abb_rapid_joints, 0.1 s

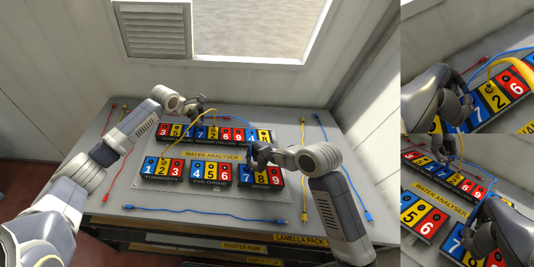R joints 56 30 -65 115 39 -82 24, 458 -123 875, -5 35 -94, 99 17 1, 0, tips 18 39 106, 19 53 108, 7 44 68, -10 40 60, -21 39 54. L joints 23 60 -61 70 51 -61 30, 639 50 876, -6 -34 -94, -98 18 0, 0, tips 18 -39 106, 19 -52 107, 7 -44 68, -10 -41 60, -21 -40 54. Torso joints 526. Base. Camera 112 7 1387, 68 6 -73, 9 -100 0
T_ROB_R: MoveAbsJ [56.3,30.2,-64.9,114.9,39.2,-82.3,24.0], vmax, fine, tool0;
T_ROB_R: g_MoveTo 0.0;
T_ROB_R: Set_thumb [18.2,39.4,106.0];
T_ROB_R: Set_index [19.2,52.6,107.9];
T_ROB_R: Set_middle [6.7,44.2,67.6];
T_ROB_R: Set_ring [-9.5,40.1,60.1];
T_ROB_R: Set_little [-20.9,39.0,54.3];
T_ROB_L: MoveAbsJ [23.4,59.8,-60.6,69.7,51.2,-61.4,30.0], vmax, fine, tool0;
T_ROB_L: g_MoveTo 0.0;
T_ROB_L: Set_thumb [18.3,-38.6,105.7];
T_ROB_L: Set_index [19.2,-52.4,107.5];
T_ROB_L: Set_middle [6.7,-43.7,67.5];
T_ROB_L: Set_ring [-9.5,-40.5,60.0];
T_ROB_L: Set_little [-21.1,-39.6,54.1];
Set_torso [526.2];
Set_base [0.0,0.0,0.0];

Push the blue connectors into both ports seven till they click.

T_ROB_R: MoveAbsJ [56.8,29.0,-65.8,113.9,38.3,-81.3,22.9], vmax, fine, tool0;
T_ROB_R: g_MoveTo 0.2;
T_ROB_R: Set_thumb [22.2,64.6,85.4];
T_ROB_R: Set_index [25.3,27.5,85.1];
T_ROB_R: Set_middle [6.7,44.2,65.4];
T_ROB_R: Set_ring [-9.5,41.1,57.1];
T_ROB_R: Set_little [-20.9,40.0,52.3];
T_ROB_L: MoveAbsJ [23.2,58.9,-60.8,69.0,50.8,-60.5,29.5], vmax, fine, tool0;
T_ROB_L: g_MoveTo 0.4;
T_ROB_L: Set_thumb [22.3,-64.3,85.8];
T_ROB_L: Set_index [25.3,-26.9,85.4];
T_ROB_L: Set_middle [6.7,-43.7,65.4];
T_ROB_L: Set_ring [-9.5,-41.5,57.0];
T_ROB_L: Set_little [-21.1,-40.6,52.1];
Set_base [-0.1,-0.2,0.0];
